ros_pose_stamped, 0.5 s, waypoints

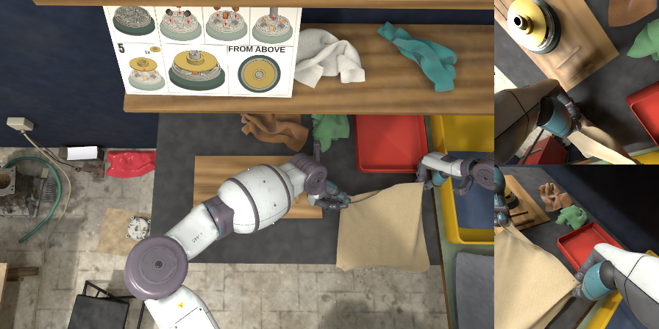R 789 -127 111, -34 -6 -94, 75 58 -31, 0, tips 16 50 153, 28 62 155, 6 63 155. L 688 117 119, -1 -91 -41, 25 -40 88, 0, tips 19 -53 153, 30 -65 155, 6 -64 154. Base. Camera 458 383 1209, 25 5 -97, 19 -98 0
right_pose: {position: {x: 0.7890, y: -0.1266, z: 0.1108}, orientation: {x: -0.445, y: -0.878, z: 0.107, w: 0.141}}
right_gripper: {position: 0.0000}
right_thumb: {thumb_x: 0.0165, thumb_y: 0.0498, thumb_z: 0.1535}
right_index: {index_x: 0.0282, index_y: 0.0620, index_z: 0.1546}
right_middle: {middle_x: 0.0058, middle_y: 0.0628, middle_z: 0.1553}
left_pose: {position: {x: 0.6884, y: 0.1168, z: 0.1189}, orientation: {x: 0.833, y: 0.104, z: -0.072, w: 0.538}}
left_gripper: {position: 0.0000}
left_thumb: {thumb_x: 0.0192, thumb_y: -0.0527, thumb_z: 0.1526}
left_index: {index_x: 0.0295, index_y: -0.0653, index_z: 0.1554}
left_middle: {middle_x: 0.0056, middle_y: -0.0642, middle_z: 0.1543}
base: {forward: 0.0000, left: 0.0000, turn_left: 0.000}

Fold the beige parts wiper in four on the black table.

right_pose: {position: {x: 0.7910, y: -0.1262, z: 0.1208}, orientation: {x: -0.445, y: -0.878, z: 0.107, w: 0.140}}
right_thumb: {thumb_x: 0.0235, thumb_y: 0.0741, thumb_z: 0.1446}
right_index: {index_x: 0.0285, index_y: 0.0458, index_z: 0.1482}
right_middle: {middle_x: 0.0066, middle_y: 0.0539, middle_z: 0.1506}
left_pose: {position: {x: 0.6904, y: 0.1172, z: 0.1289}, orientation: {x: 0.834, y: 0.104, z: -0.072, w: 0.538}}
left_thumb: {thumb_x: 0.0221, thumb_y: -0.0618, thumb_z: 0.1497}
left_index: {index_x: 0.0290, index_y: -0.0567, index_z: 0.1524}
left_middle: {middle_x: 0.0060, middle_y: -0.0612, middle_z: 0.1526}
base: {forward: 0.0001, left: 0.0004, turn_left: 0.000}
